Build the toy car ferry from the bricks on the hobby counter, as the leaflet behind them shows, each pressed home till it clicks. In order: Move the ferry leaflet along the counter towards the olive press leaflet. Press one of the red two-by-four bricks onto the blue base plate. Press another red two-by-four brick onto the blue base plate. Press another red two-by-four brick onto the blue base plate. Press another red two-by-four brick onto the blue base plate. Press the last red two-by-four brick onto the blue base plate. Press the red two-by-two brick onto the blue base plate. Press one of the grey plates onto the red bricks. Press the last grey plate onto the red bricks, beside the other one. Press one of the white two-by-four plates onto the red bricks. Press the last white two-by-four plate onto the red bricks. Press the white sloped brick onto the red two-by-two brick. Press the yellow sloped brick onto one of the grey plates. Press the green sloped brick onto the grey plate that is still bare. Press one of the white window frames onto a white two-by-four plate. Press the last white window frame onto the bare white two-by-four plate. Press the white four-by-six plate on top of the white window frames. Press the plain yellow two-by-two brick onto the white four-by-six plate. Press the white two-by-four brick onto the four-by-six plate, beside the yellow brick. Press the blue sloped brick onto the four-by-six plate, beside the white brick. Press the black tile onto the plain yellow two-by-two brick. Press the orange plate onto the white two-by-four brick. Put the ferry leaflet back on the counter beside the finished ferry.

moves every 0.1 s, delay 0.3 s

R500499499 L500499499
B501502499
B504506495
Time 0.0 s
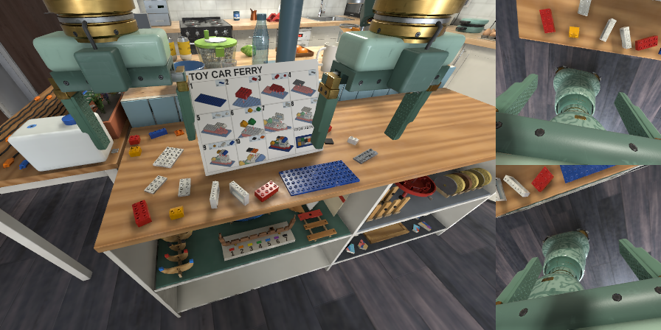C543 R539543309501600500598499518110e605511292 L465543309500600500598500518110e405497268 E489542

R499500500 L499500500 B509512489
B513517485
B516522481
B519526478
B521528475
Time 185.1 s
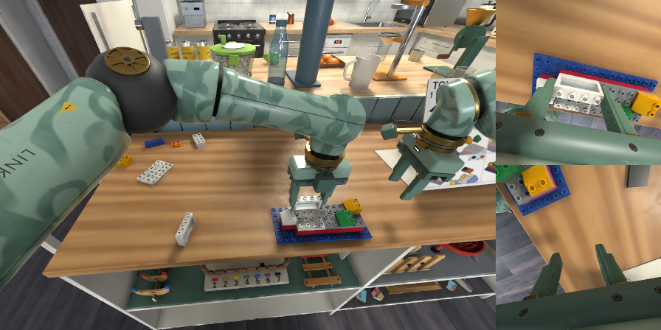C542 R590590327500600500509500600048e620547263 L536596322500600500600500506063e467524307 E510542

hold
L500500499500500500510
L500500499500500500508
hold
hold
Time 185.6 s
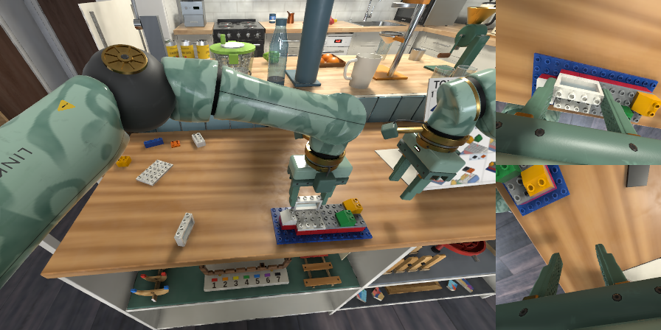C542 R590590327500600500509500600048e620546262 L535596321500600500600500506073e467523307 E510542

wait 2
L500483499500501500500
L497467499500504500510
L482462496500514500500
L465468493500525500500
L454480492500532500500
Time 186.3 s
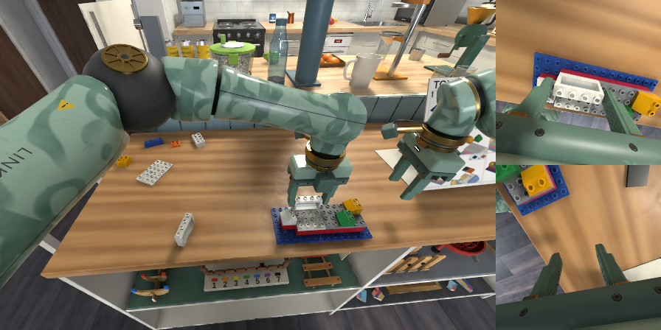C542 R590590327500600500509500600048e620546262 L535592321500600499600500505071e466519306 E510542

L450492491500535501500
L451500491499536501500
L453503492499537501500
L455504492499537501500
L455505492499537501500
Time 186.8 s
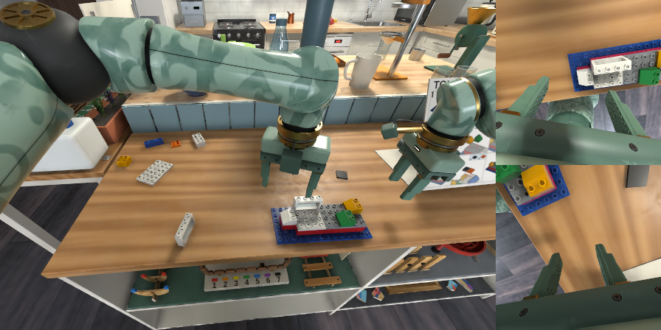C542 R590590327500600500509500600048e620546262 L515580318500600501589500455081e441516310 E510542

L455506492500536501500
L454506491500536501500
L452508491499537501500
L450510490499536501500
L451512491500531501500
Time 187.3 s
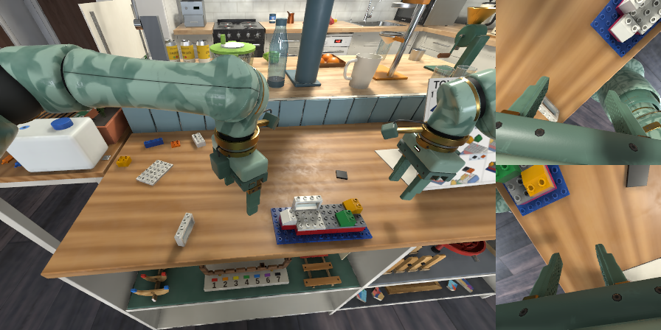C542 R590590327500600500509500600048e620546262 L491583314501600501542500409081e416525309 E510542

L456514492500525501500
L469518494499517501500
L483519496499509501500
L492513498500504501500
hold
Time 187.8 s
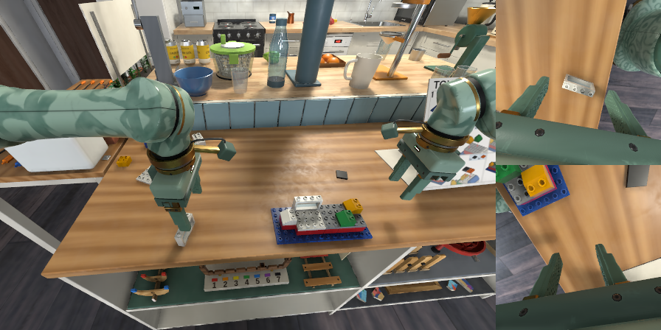C542 R590590327500600500509500600048e620546262 L467589310501600501487501401081e394536299 E510542

hold
hold
L500507500
L500514500
L500520499
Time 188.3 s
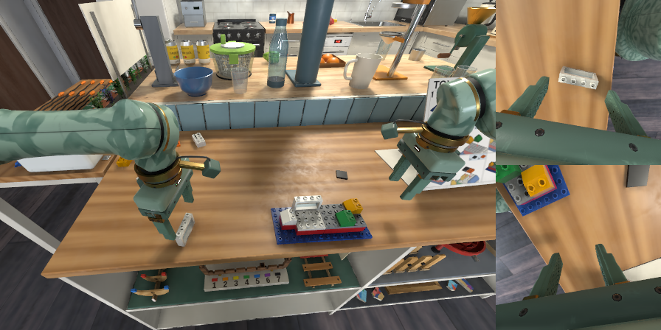C542 R590590327500600500509500600048e620546262 L464593309500600500482500402081e392538298 E510542

L500522499
L500518499
L500511500
L500505500
hold
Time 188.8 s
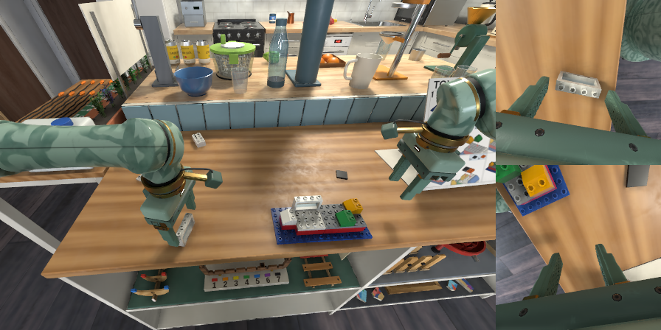C542 R590590327500600500509500600048e620546262 L464602309500600500482500402081e393544298 E510542

hold
L500499499500500500460
L500499499500500500460
L500499499500500500460
L500500500500500500490
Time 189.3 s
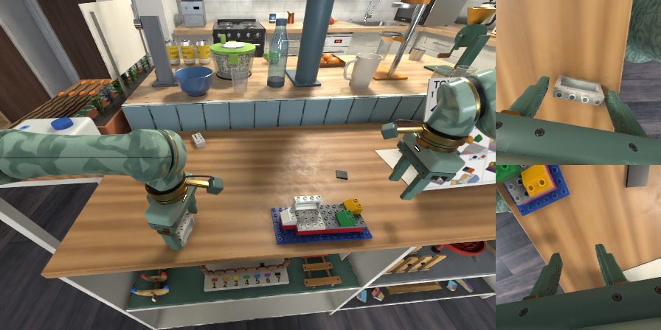C542 R590590327500600500509500600048e620546262 L464604309500600500482500402081e393545298 E510542

L500500500500500500490
L500499499500500500490
hold
hold
L500500500
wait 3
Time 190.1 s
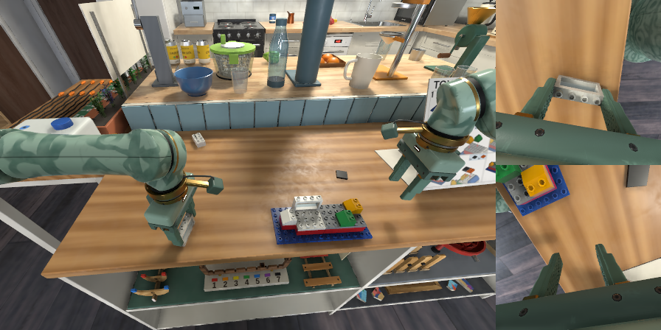C542 R590590327500600500509500600048e620546262 L464604309500600500482500402063e393545299 E510542

L501484499500502500500
L505469499500506500500
L522465500500513500500
L540470500500520500500e538486523
L552477500500526501500e550491527
L556484499500530500500e554495524
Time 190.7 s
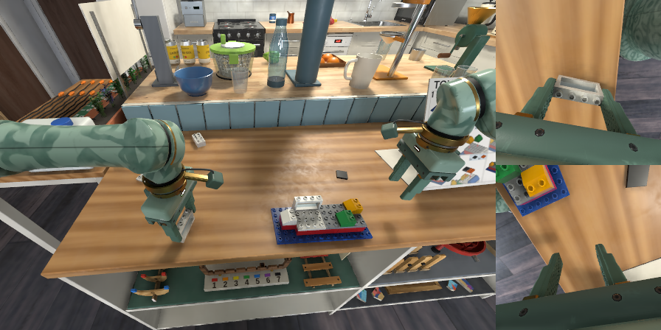C542 R590590327500600500509500600048e620546262 L466596309500600500476500403063e396539301 E510542

L557490499500533500500e557501520
L558492499500534499500e558506515
L559494499500534499500e559508510
L559494499501534499500e559509505
L559496499501532499500
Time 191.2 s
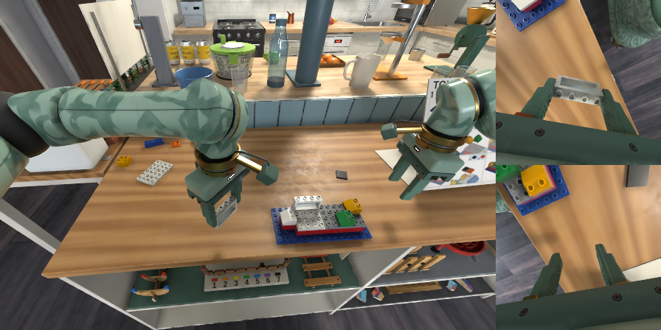C542 R590590327500600500509500600048e620547262 L494586309499600499430499429063e426537313 E510542

L557499499501529499500
L552502500501524499500
L544505500500518499500
L530511500500511499500
L517516500501506499500
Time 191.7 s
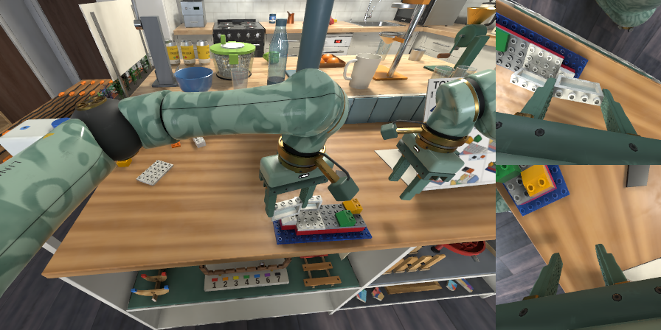C542 R590590327500600500509500600048e620547262 L525584309499600499402499479063e457542312 E510542

L507512501
hold
hold
hold
hold
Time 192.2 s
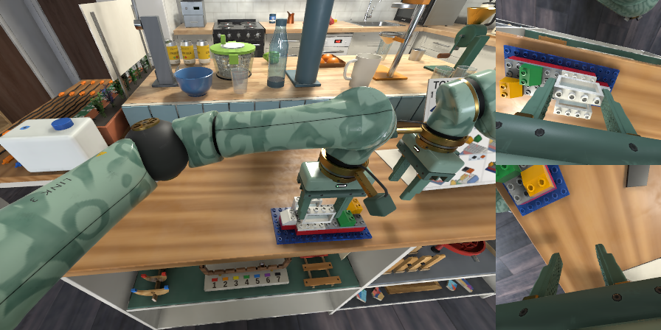C542 R590590327500600500509500600048e620547262 L537590309499600500400499494063e466547309 E510542

hold
hold
L499499500
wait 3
L499503499
L499506500
L499508500
L500509500
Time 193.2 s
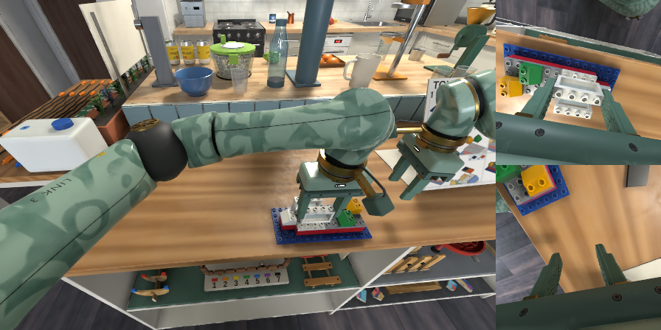C542 R590590327500600500509500600048e620547262 L537590309499600500400499494063e466547309 E510542

L500508499
L499506499
L499505500
L500503500
L500501500
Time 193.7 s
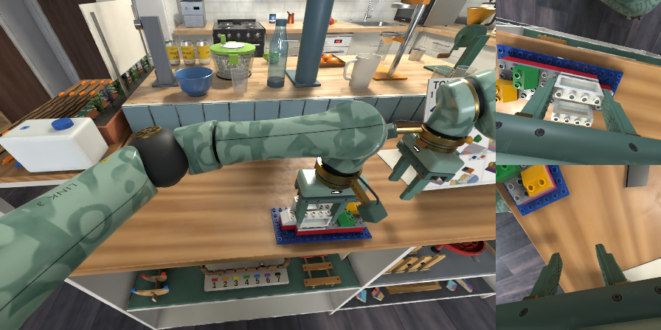C542 R590590327500600500509500600048e620547262 L536595309499600500400499494063e465550309 E510542

L500500501
L499500501
L498500501
L498501499
L499501498
hold
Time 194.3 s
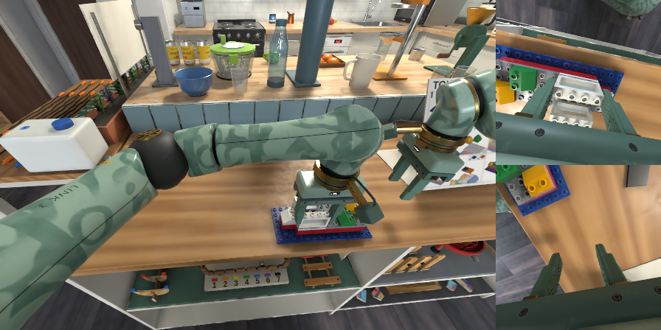C542 R590591327500600500509500600048e620547262 L536595310500600500400500494063e465551309 E510542

L501501499
hold
hold
L500501499
hold
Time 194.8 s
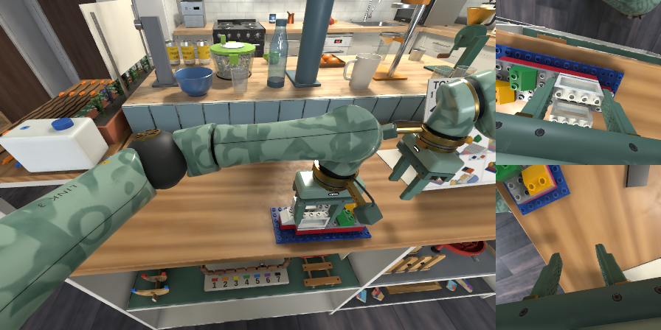C542 R590590327500600500509500600048e620547262 L536595310500600500400500494063e465551309 E510542

hold
L500504499e500508499
L500508499
L500512499
L500513499
L500514499
L500513499
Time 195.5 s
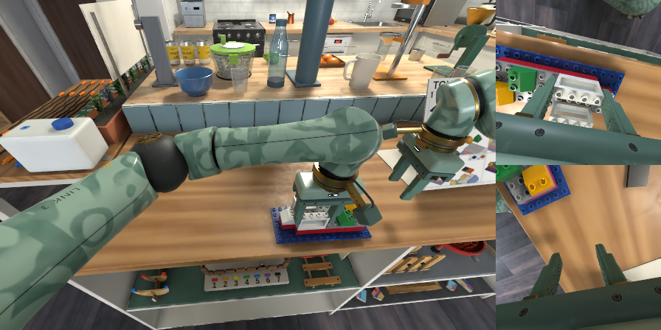C542 R590590327500600500509500600048e620547263 L536596310500600500400500494063e465553309 E510542

L500508499
L500503499
L500501499
L500499499
hold
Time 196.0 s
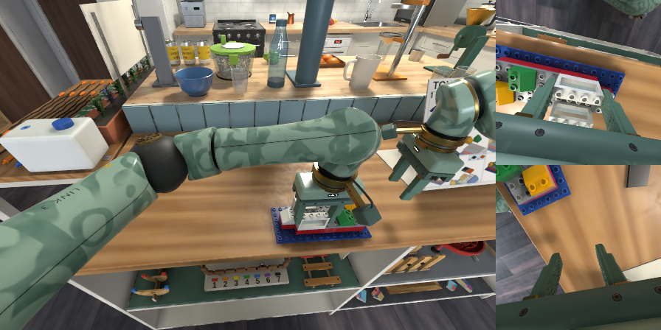C542 R590590327500600500509500600048e620547263 L536596310500600500400500494063e465553309 E510542

L500500499500500500510
L500501499500500500508
L500500499
hold
hold
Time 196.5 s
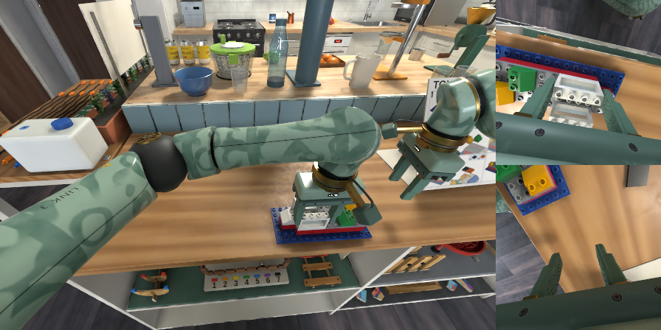C542 R590590327500600500509500600048e620546262 L536596309500600500400500494071e465553309 E510542

hold
L499482500500499500500
L496464501500496500510
L481461508500486500500
L462470515500476500500
L448483522500469500500
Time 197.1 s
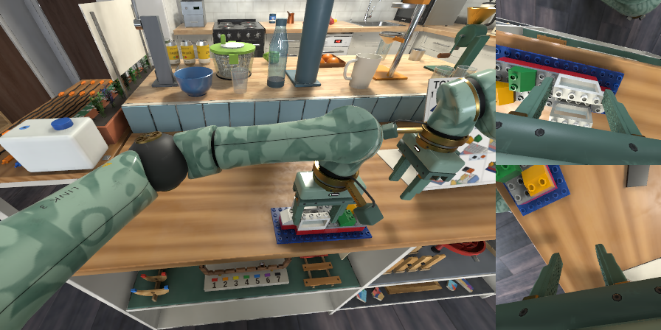C542 R590590327500600500509500600048e620546262 L536591309500600500400500493071e464546310 E510542

L443494524500465500500
L444501524499462500500e445494503
L446504523499461500500e449496499
L448505522499461501500e453496496
L449505521500461501500
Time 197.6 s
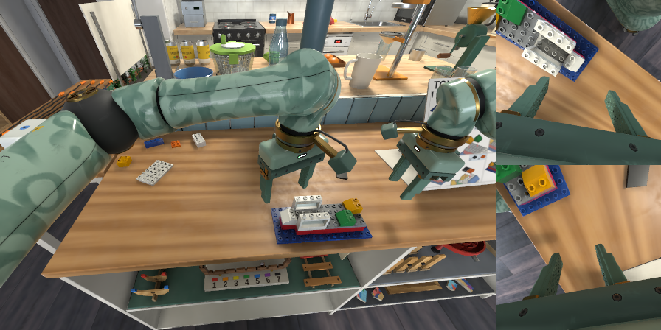C542 R590590327500600500509500600048e620547262 L513581319501600501416501445081e439536314 E510542

L451505520500461500500
L453505519500461500500
L453505519500461501500
L453505519500461501500
L453505520500461500500
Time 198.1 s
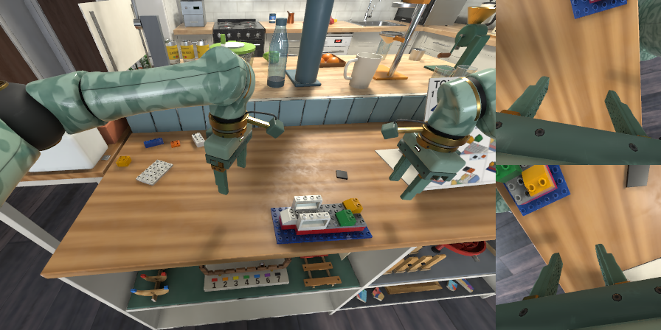C542 R590590327500600500509500600048e620546262 L487583331501600500474500403081e415533310 E510542

L451505521500462500500
L450505521500462500500
L448506521500462500500
L445507523500463500500
L443508524500465501500
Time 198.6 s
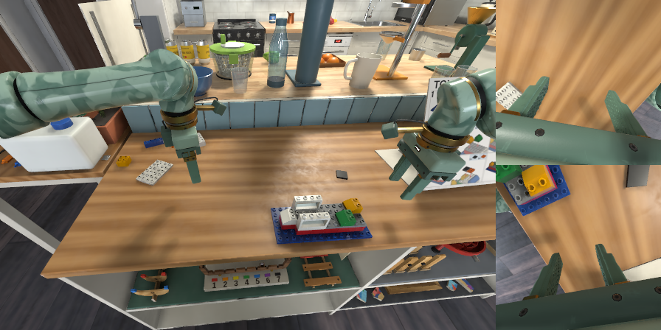C542 R590590327500600500509500600048e620546262 L461586342500600500545500411081e399532302 E510542

L447511522500471501500
L454514519501477500500
L468518513501486500500
L481519507500494501500
L493512503500498501500
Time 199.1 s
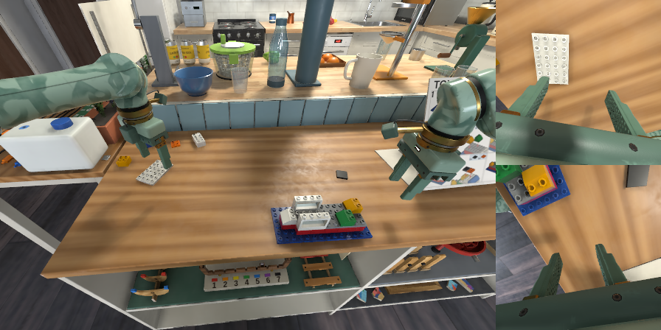C542 R590590327500600500509500600048e620546262 L433591354500600500589499454081e389535296 E510542

hold
L501500499
hold
hold
hold
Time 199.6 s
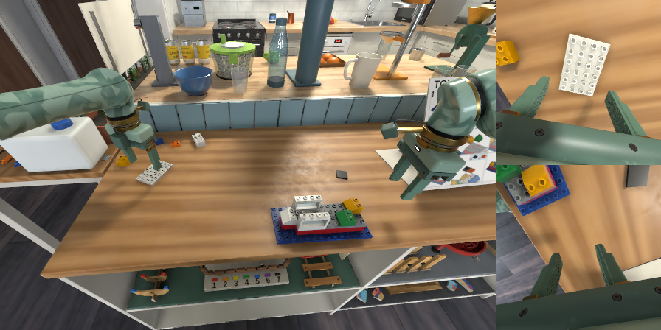C542 R590590327500600500509500600048e620546262 L426597357500600500593500463081e389538295 E510542

hold
L501499499
hold
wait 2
L500513500
L501526500500501500500
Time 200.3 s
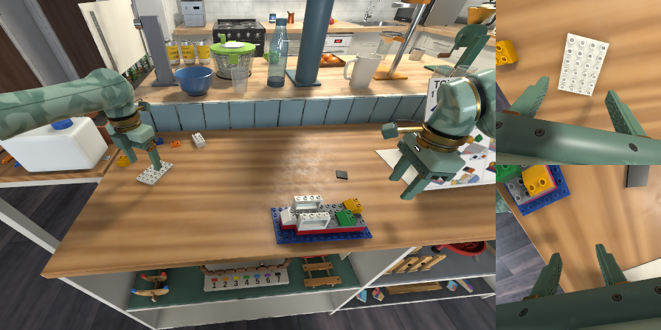C542 R590590327500600500509500600048e620546262 L426598357500600500593500463081e389538295 E510542

L500528500
L500521500
L500511499
hold
hold
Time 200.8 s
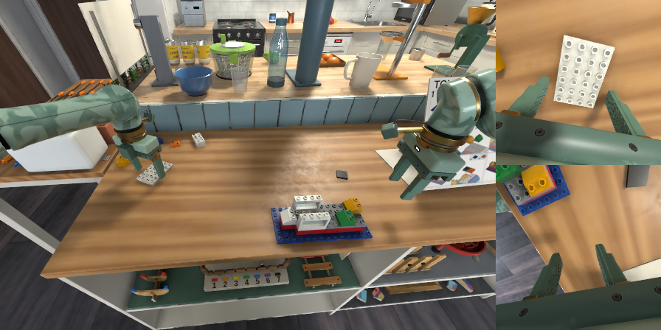C542 R590590327500600500509500600048e620546262 L426608357500600499593500462081e390542296 E510542

L500499499501500500460
L500499499501500500460
L500499500500500500460
L500499500500500500490
L500500500500500500490
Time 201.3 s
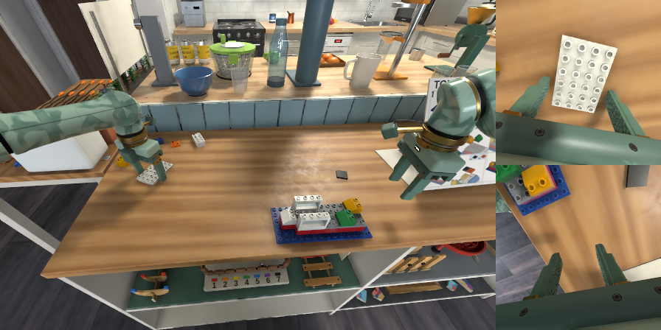C542 R590590327500600500509500600048e620546262 L426609357500600500593500462063e389543296 E510542

L500500499500500500490
L500499499
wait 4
L502483499500501500500
L506467497500503500500
L523463491500507500500
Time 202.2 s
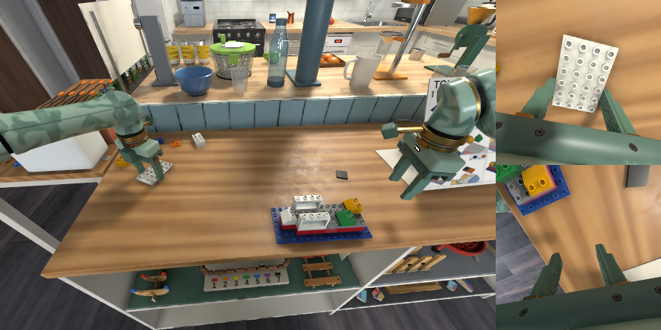C542 R590590327500600500509500600048e620546262 L426609357500600500593500462063e389543296 E510542

L540469484500511500500
L551477480499514500500
L556484478499515500500e520488514
L558489478499517500500e524488515
L558491478500518500500
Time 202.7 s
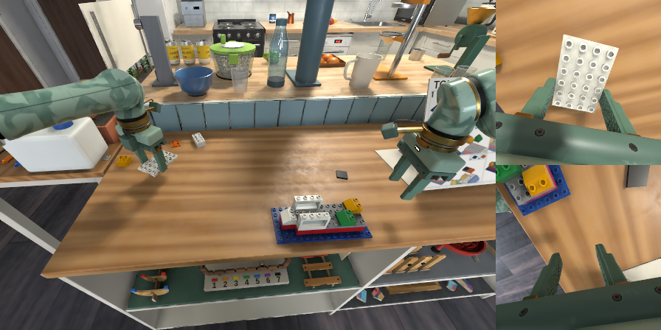C542 R590590327500600500509500600048e620546262 L438594353500600501587501451063e392536298 E510542

L558491478500519499500
L558492477500520499500
L558492477500520500500
L557492478500520500500
L557492478500520499500
